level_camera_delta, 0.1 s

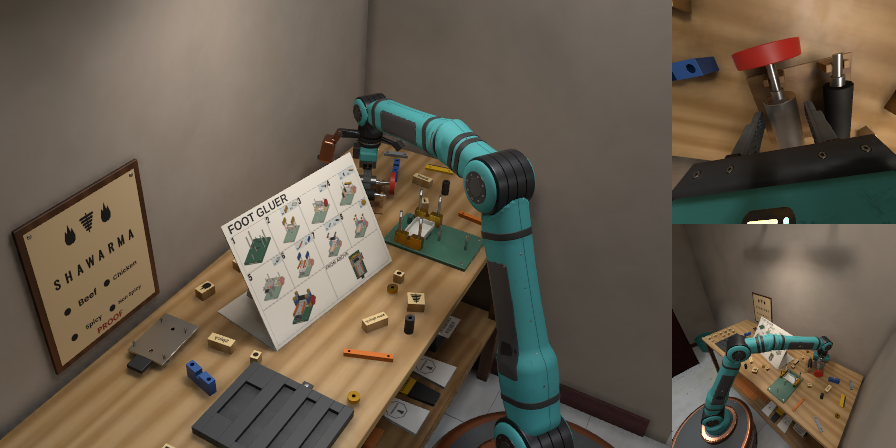R 111 1064 1706, -1 100 0, -10 0 -99, 55. Base. Camera 1110, 1 58 81, 100 -2 0

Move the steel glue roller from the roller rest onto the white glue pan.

R501500500500500500473 B500500500
